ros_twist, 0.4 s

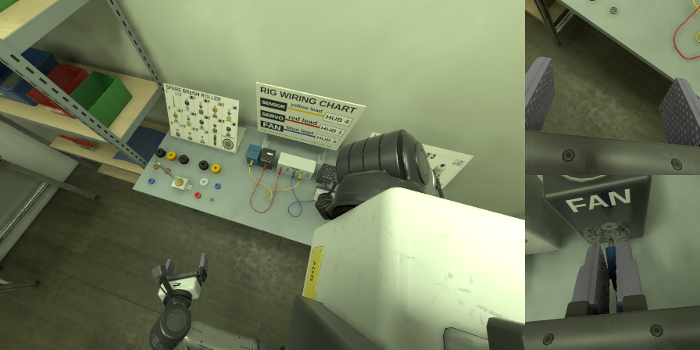R -25 -465 67, 0 -80 -60, -100 -1 0, 11. L 398 23 314, 35 -71 -62, -89 -45 1, 94. Base. Camera 177 -57 962, 12 -39 -91, -96 -29 0

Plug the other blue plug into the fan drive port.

right_twist: {linear: {x: -0.001, y: -0.037, z: 0.001}, angular: {x: 0.00, y: -0.01, z: -0.05}}
right_gripper: {position: 0.000}
left_twist: {linear: {x: 0.000, y: 0.000, z: 0.000}, angular: {x: 0.00, y: 0.00, z: 0.00}}
left_gripper: {position: 0.094}
cmd_vel: {linear: {x: 0.000, y: 0.000}, angular: {z: 0.000}}
